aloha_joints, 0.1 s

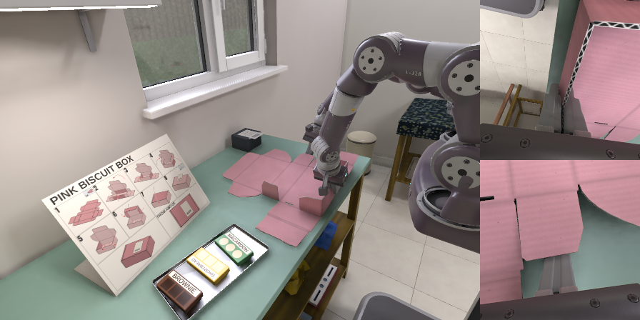R joints 12 65 4 76 44 40 39, 572 -196 25, 15 43 -89, 98 2 17, 0. L joints -12 12 60 90 69 29 -142, 367 21 64, 0 -46 -89, 100 2 -1, 7. Torso joints 715. Base. Camera 109 774 600, 59 -65 -47, -77 -64 -8
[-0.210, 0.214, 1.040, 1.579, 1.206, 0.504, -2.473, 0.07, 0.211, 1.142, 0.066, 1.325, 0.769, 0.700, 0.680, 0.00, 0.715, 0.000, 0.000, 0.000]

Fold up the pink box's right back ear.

[-0.260, 0.259, 0.999, 1.585, 1.163, 0.442, -2.396, 0.00, 0.192, 1.113, 0.069, 1.350, 0.775, 0.695, 0.694, 0.00, 0.715, 0.000, 0.000, 0.000]
